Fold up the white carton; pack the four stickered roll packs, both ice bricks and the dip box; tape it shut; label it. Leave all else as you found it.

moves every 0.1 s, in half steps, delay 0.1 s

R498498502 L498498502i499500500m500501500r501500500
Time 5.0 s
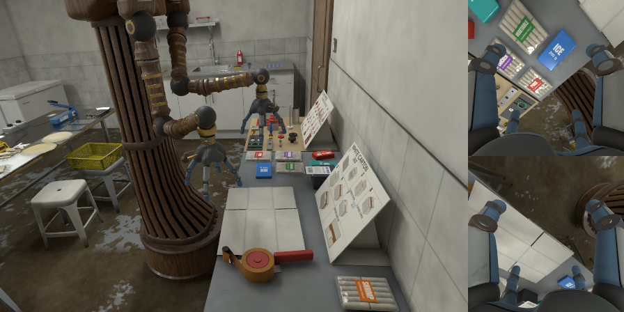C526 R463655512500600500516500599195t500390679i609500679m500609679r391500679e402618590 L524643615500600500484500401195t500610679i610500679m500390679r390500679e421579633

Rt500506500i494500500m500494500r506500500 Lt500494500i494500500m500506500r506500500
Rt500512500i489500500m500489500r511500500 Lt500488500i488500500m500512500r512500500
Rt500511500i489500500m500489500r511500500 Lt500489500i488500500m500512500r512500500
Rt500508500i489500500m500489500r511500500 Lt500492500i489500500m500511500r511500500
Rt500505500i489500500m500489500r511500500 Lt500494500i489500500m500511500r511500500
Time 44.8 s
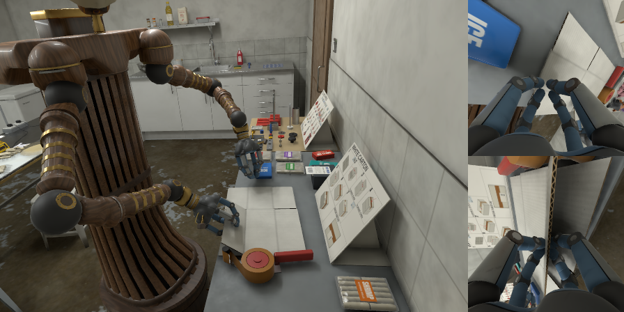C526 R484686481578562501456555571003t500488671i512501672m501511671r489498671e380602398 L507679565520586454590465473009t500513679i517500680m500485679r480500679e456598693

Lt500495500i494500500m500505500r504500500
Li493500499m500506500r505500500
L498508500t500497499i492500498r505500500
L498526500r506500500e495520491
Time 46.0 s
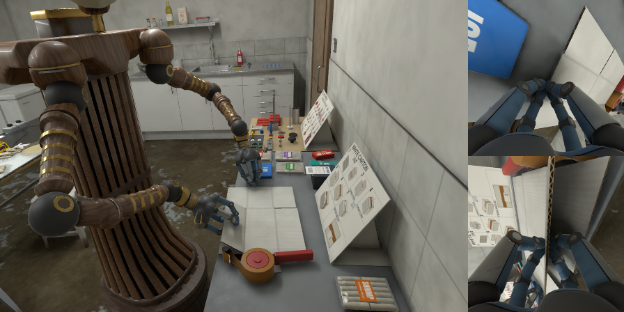C526 R484684481582558501459558571003t500488671i512501672m501511672r489498671e376604399 L507691565520586454590465473000t500509680i512500681m499491681r487500680e454604691

R493462509500500472500i476498482 L497498494i490499495r508499496
R492464513500500466500 L497498494t500495497
R491466519500500466500 L497498494i491499495r507499496
R495464524500500470500 L497498492m499508495
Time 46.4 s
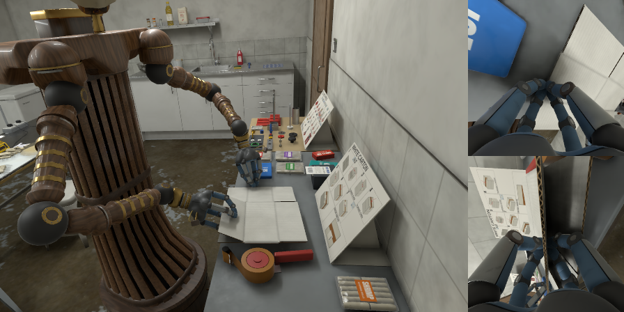C526 R483676483592539500472565570004t500488671i512500672m502511672r490499671e365613401 L507690564520587454590465473000t500509680i512500681m500490681r487500680e454605690

R497462526501498480500 L497498492t500495497m498508495
R500460530501498490500m494477482 Li491500495
R502454534 L495498491t500496497m496508495r505500497
R501450538 L496498487
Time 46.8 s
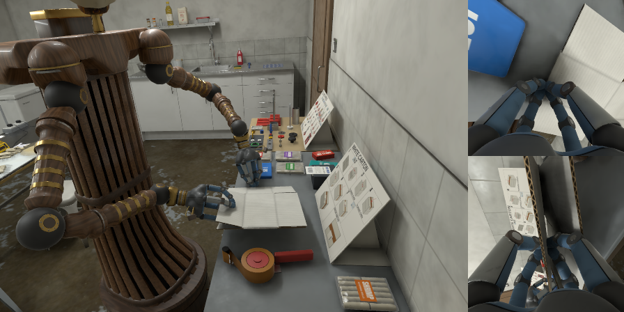C526 R483667487597525499483569570004t500487672i512499672m503511671r490499671e361618404 L507690563521587455590465473000t500508679i513499681m503489681r488499679e455605690

R503450539 L494500483494502499500r504500498
R501452538 L493500479488502496500i491501495m494509495
R501454536 L493500475483500494500t500497498r502500499
R502460534 L492500471481500491500
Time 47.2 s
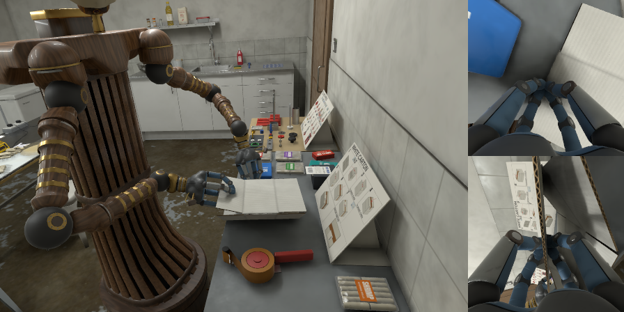C526 R483656495597525500483569570004t500487672i512500672m502511671r490499671e366619405 L507690562521585452589463474001t500508679i513500681m503487681r490498677e454606690

R501464536 L492498471481500491500i493500496m495509495r502499499
R501470538 L493494473481500491500
R500476542 L493494477481500493500t500497498e464526499
R500484544t500513491i476500482m494478483 L494494481483500494500
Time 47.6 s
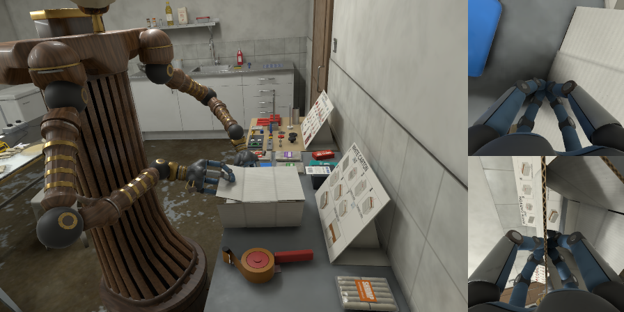C526 R484647502597525500483569571004t500488672i512500672m502511671r490498671e371621408 L506690556526576441586454480001t500509679i512500680m500489680r489499678e446612690

R502490549 L496494487483500492500m498508496
R503494555e529538542 L497494494485500492500t500497498m498507496
R502500559 L498496502489500494500i494500496r502499498
R502508559 L497496510e505482511
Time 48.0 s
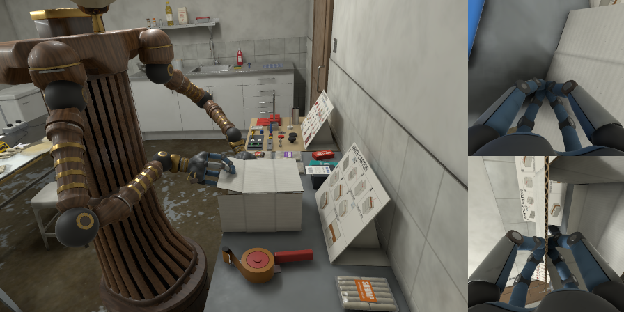C526 R484645512597525500483569571003t500488671i512500672m501511671r489498671e378628416 L506689553530567432584448485001t500509679i512500680m500489680r488499678e439614691

R502514559 L498498512e517474510
R501516555 L499498508t500498498i494499497e517478506
R502516549 L497498504e514484504
R500516546 L498496502e508492501
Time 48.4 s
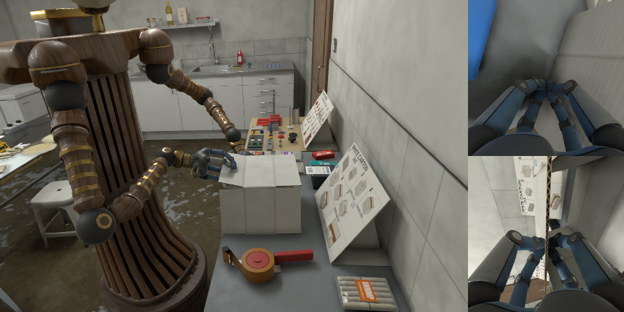C526 R485647525597525500483569571003t500488671i512501672m501511671r489498671e383637427 L506689556531565431583446487001t500509678i513500680m500489680r488498678e441610694

R499514540 L499494510m499506496r502500499e503488506
R498512530 L499488524e502474514
R497510522 L502476547e502444529
R498510518 L504460575e506404543
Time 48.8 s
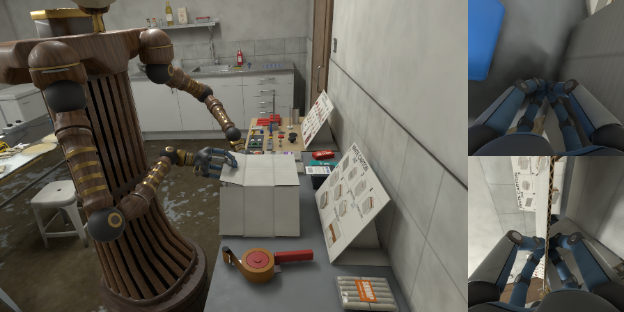C526 R486650533597525500483569571003t500488671i512501672m501511671r489498671e386642435 L506688559531565430583446487001t500509678i513499680m500489680r487499678e441606696

R499510520 L506448594501496504500t500501500i498499499m499503498r499500500e508374549
R499510522 L505442600503492508500t500519503i517499502m500484502r482499502e504360545
R499512524i477499482m494477482r526506478 L506440596503490510500t500539502i533499501m500461501r465499501
R499514526 L506440592505486511500t500539500i543500499m500461499r460500500
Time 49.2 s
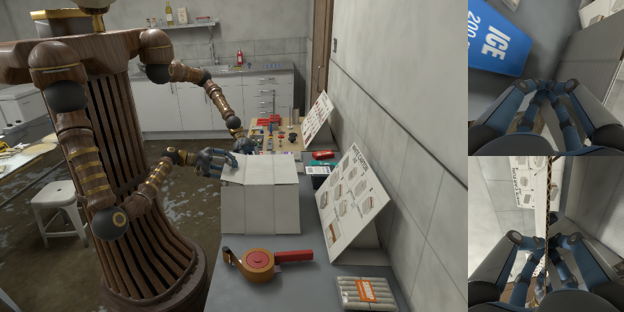C526 R486652538597525500482569570003t500488671i512501672m501511671r489498671e386644440 L507677579531567432585449489008t500515679i515499680m499487679r483499679e440581706

R501514524 L505434583506482513500t500527498m500468499r470501500e490370517
R499512520e502510514 L506424565506480517500t500513499i517501499m500483499e487382508
R498510514 L505430541504482517500m500492500r495501500
R497504506 L500462514503490510500t500501500m500498500
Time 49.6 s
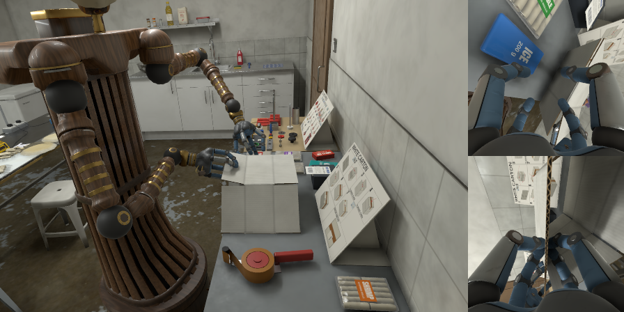C526 R487656544597525500482569570003t500488671i512501672m501511671r489498671e387647445 L509663597533572439591458499090t500555679i556499679m499446679r444499679e437553711

L500490502i499500500
Lm500501500r501500500
L498500498500500498500t500499500
L496498497
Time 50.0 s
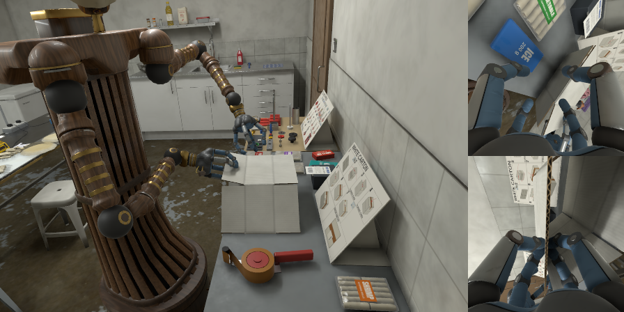C526 R487656545597525500482569570003t500488671i512501672m501511671r489498671e387648446 L510658600532575442593463503093t500556679i556500679m499444679r443500679e438545710

hold
Ri477498483r527507478 Lt500499500i499500500m501501500r501500500
hold
L497498496
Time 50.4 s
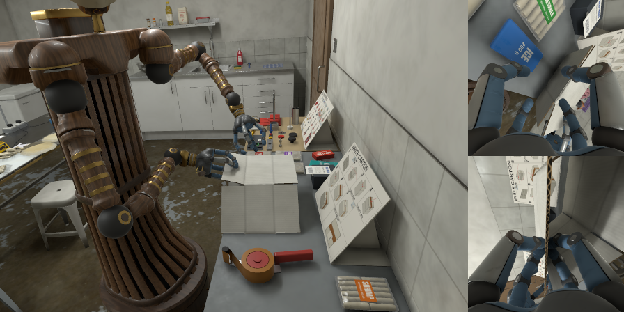C526 R486656545597525500482569570003t500488671i512501672m501511671r489498671e387648446 L510658599532574442592462503091t500555679i556500679m500444679r444500679e436547711

L497498496
hold
hold
R497504504 L501464490503488508500
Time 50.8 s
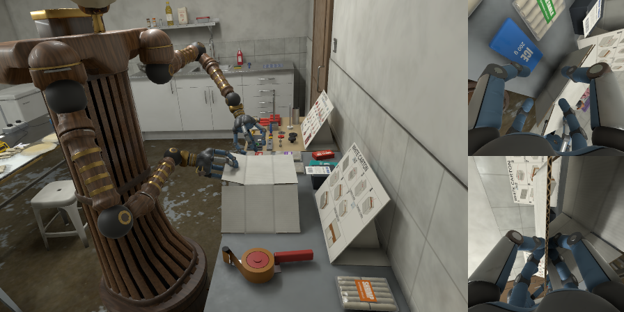C526 R486656545597525500482569570003t500488671i512501672m501511671r489498671e387648446 L509658599532574442592462503090t500555679i555500679m500445679r444500679e436548711

R499506508 L505428480506478519500e513460494
R497504506 L504414470507476521500e539430481
R498500498 L505416462508474519500e548434474
R498488486 L505418462508474519500e546438472
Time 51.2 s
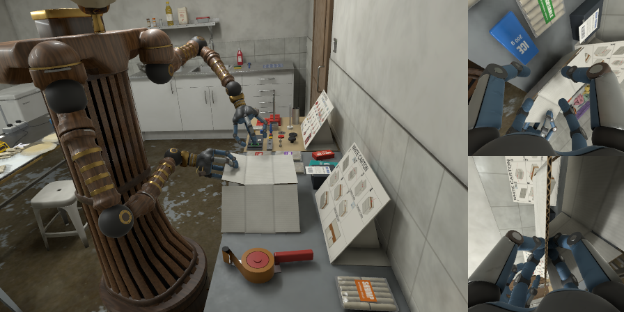C526 R486657546597525500482569570003t500488671i512501672m501511671r489498671e387648447 L511643595531581450595474517090t500555679i555500679m500445679r444500679e439540709

R495474473 L505418464507474521500
R494460457 L505418464507476521500e547440464
R494454439 L507418463508476519500e545444464
R492458426m493477483r527508477 L507420463506476519500e544442459
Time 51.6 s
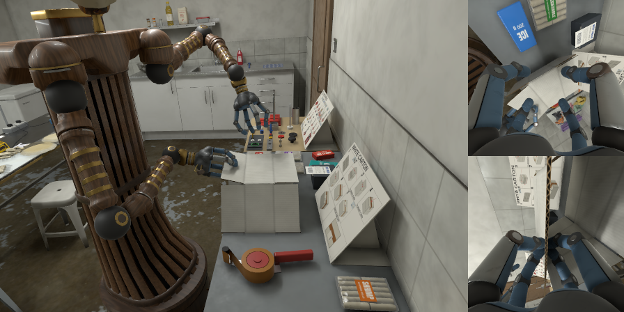C526 R486651538597525500482569570003t500488671i512501672m501511671r489498671e387645441 L512626587526588461593488535090t500555679i555500679m500445679r444500679e449526702

R493462418500500500500 L507420465505476521500e542476469
R493454427501500508500 L507418465507474521500e548502474
R497444445502500518500 L504424468506476519500e550520476
R498434469503502527500 L503454480502486512500e534518484
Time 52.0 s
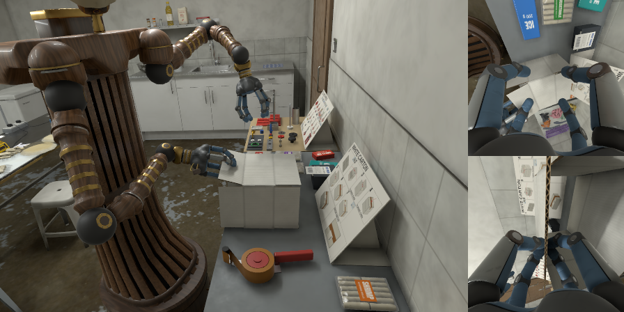C526 R485642522595530501478567571004t500488671i512501672m501511672r489498671e384635425 L514608580519593470585499553090t500555679i555500679m500445679r444500679e459518695

R501430490502502529500 L501486494e515510494
R506430501502500531500i478497483m493477482e573484526 Le508506497
R512432502502500533500e601454515
R518436498502500534500e607444516
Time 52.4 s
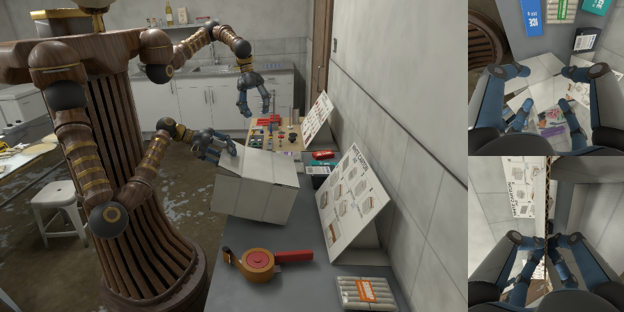C526 R486628520586552501463559572004t500488671i512501672m501511672r489498671e393631426 L514604579517594472583502556090t500555679i555500679m500445679r444500679e462520693

R523440497502500534500e597450527
R525446497504502535500e591446526
R527452497503502537500e589418510
R528460500503502537500e582394493
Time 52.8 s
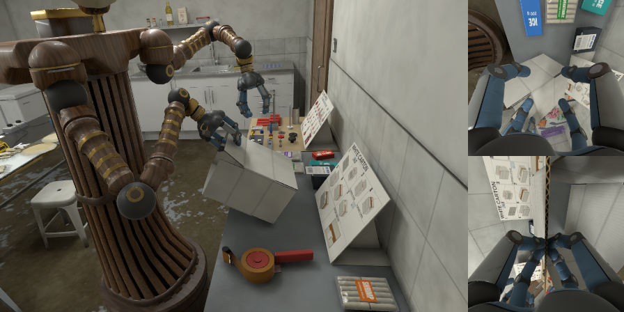C526 R491616519568573502449545573004t500488671i512501672m501511672r489498671e415619431 L515604578517594471583502556090t500555679i555500679m500445679r444500679e462520693

R528466500503502537500e570386489
R527472497503502537500e558388489
R527476495503502537500e547392492
R527482495505502539500e539398497
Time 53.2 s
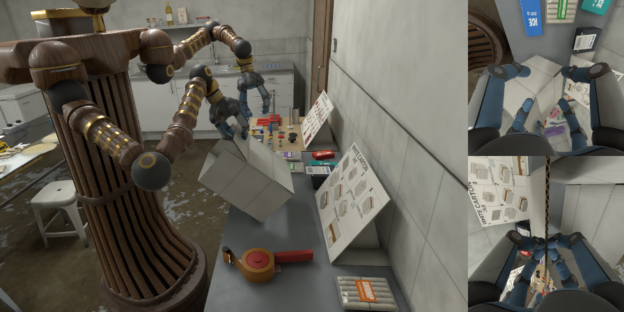C526 R497610519544590503439528575004t500488671i512501672m501511672r489498671e431595429 L515604578517594471583502556090t500555679i555500679m500445679r444500679e462520693

R527488495505504539500e532404500
R527494497505504537500i478497484m492477482r528508476e531410510
R529496496505502537500e526418514
R529498494505502537500e526422520
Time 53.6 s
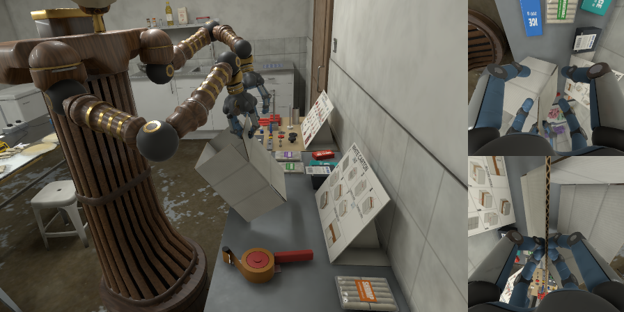C526 R503609519516599505436507577004t500488671i512501672m501511672r489498671e439573430 L515604579517594471583502556090t500555679i555500679m500445679r444500679e462520693

R527504493505504537500e528444532
R527506493505504535500e529464540
R525508495506502533500e527470542
R515512496503500523500e522486535
